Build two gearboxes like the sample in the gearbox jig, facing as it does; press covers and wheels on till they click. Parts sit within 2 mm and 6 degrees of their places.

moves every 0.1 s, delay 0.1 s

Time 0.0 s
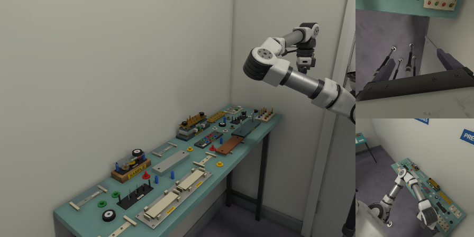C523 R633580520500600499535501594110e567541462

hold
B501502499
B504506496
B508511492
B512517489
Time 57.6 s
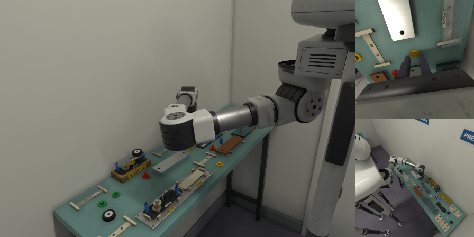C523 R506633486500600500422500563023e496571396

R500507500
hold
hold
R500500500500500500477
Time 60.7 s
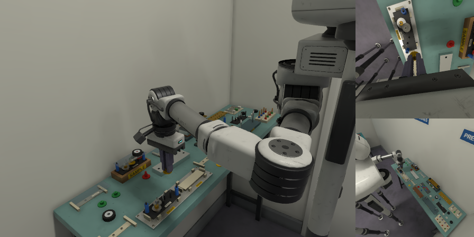C523 R485612406500600501422500563009e543563337

R492504472
R496508484
R498506494
hold
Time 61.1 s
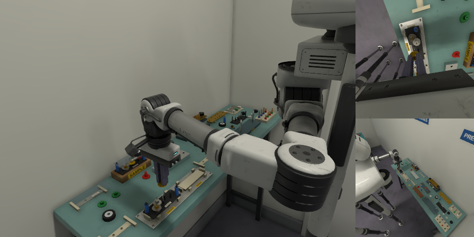C523 R483614398500600500422500563009e547564335

R500500500
hold
R500502500
R500509500
R500517500
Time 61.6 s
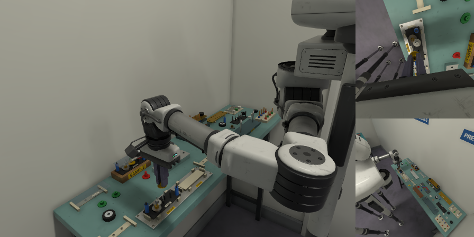C523 R483615398500600500422500563009e547564335

R500518500
R500514500
R500510500
R499508500
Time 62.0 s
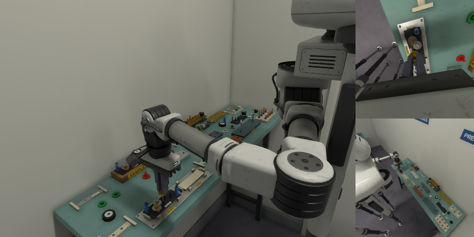C523 R483621398500600500422500563009e548567335

R500506500
R500505500
R500504500
R500504500
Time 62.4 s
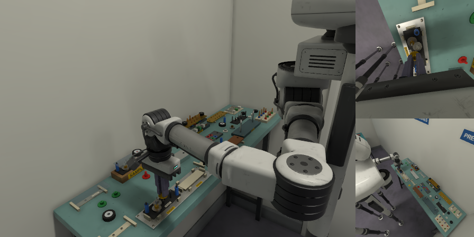C523 R483624398500600500422500563009e548568335

hold
hold
hold
R500504500
R500507500
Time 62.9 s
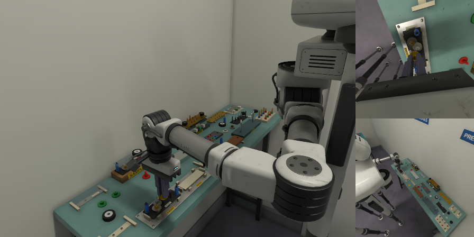C523 R483624398500600500422500563009e548569335

R500509500
R500509500500500500510
R500506500500500500509
hold
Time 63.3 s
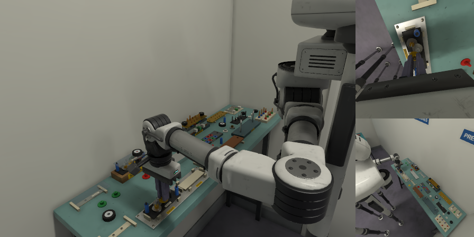C523 R483628398500600500422500563009e548570335

hold
hold
hold
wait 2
R500493500
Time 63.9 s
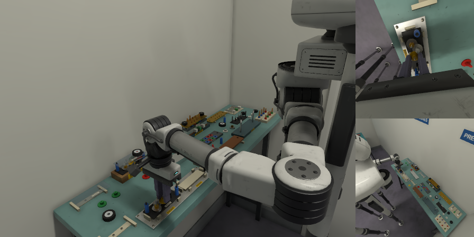C523 R483628398500600500422500563018e548570335

R499485500
R496474500e496490501
R491468501500500500505
R474473504
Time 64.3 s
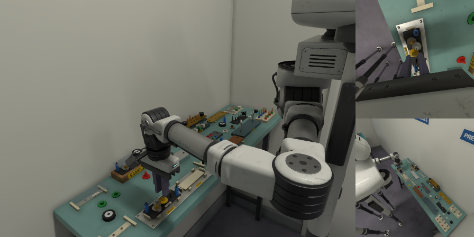C523 R481618398500600500422500563018e546566336

R457485506
R448494508
R446500507
R446504507
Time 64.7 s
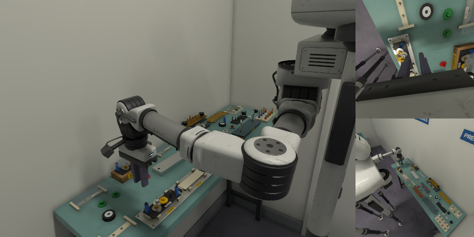C523 R461614401501600500422500563023e531563344

R447508507
R448514507
R451519507
R460527505
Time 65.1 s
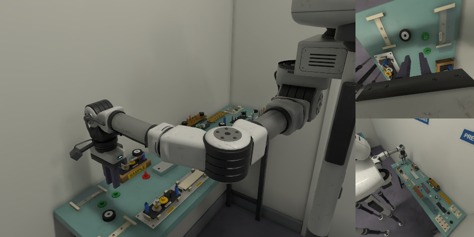C523 R440619404501600500422500563023e517563357

R472531503
R484528501
R493521500
R498511500
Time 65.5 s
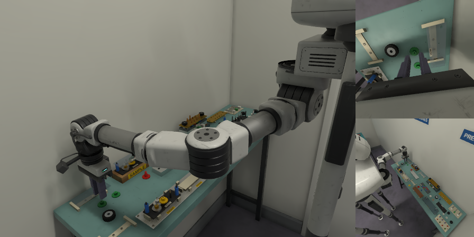C523 R432630405501600500422500563023e512568363

hold
hold
hold
R502504500e501505499
R503509500e503509498
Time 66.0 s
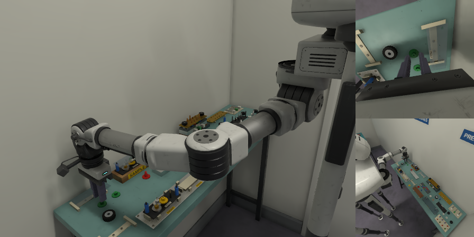C523 R432632405500600500422500563023e512569363

R502512500
R500510500
R500506499
hold
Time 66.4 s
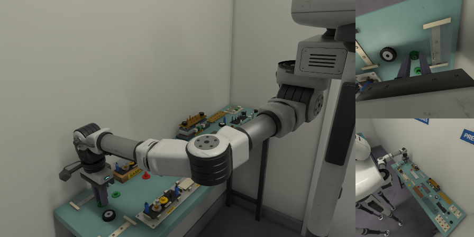C523 R432636405500600500422500563023e512572363

hold
R500500500500500500477
hold
hold
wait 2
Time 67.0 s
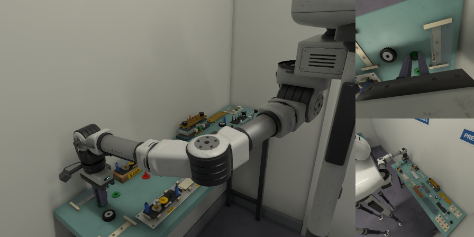C523 R432636405500600500422500563009e513572363

hold
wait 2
R501494500
R501486500
R504476500
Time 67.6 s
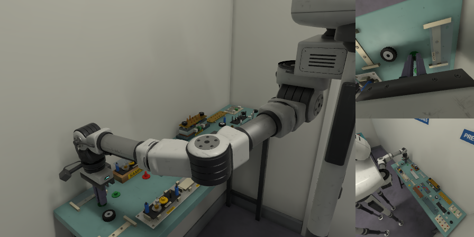C523 R433633405500600500422500563009e513571362

R510468500
R520464499
R531465498
R540471498
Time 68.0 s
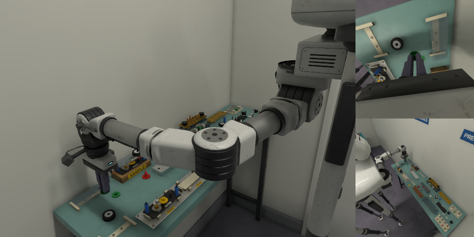C523 R440619404499600500422500563009e517564356

R545478498
R549484499
R550489499
R551494498
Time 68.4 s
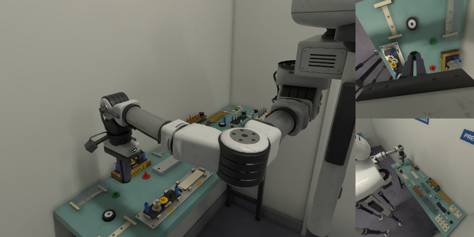C523 R460612404499600500422499563009e529561345

R550497498e531503479
R546499498
R540502499
R527505499
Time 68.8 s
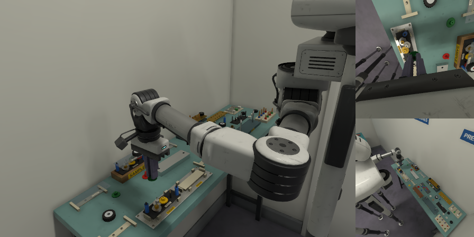C523 R479611403499600500422500563009e542562338

R515508500
R506506500
hold
hold
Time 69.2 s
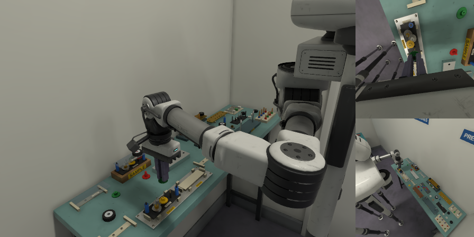C523 R483613403500600500422500563009e544563336

hold
R499511500
R499520500
R500520500
R500514500
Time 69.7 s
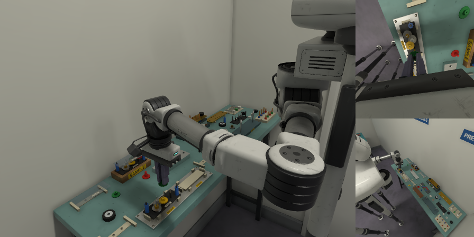C523 R483618403500600500422500563009e544566336

R500510500
R500508500
R500506499
R500505500
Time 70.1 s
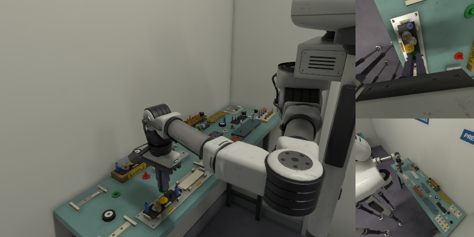C523 R483622403500600500422500563009e545568336

R500504500
R500504500
hold
hold
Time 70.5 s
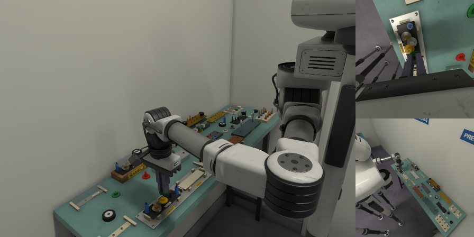C523 R483624403500600500422500563009e545568336

hold
R499503500
R500506500
R500507500
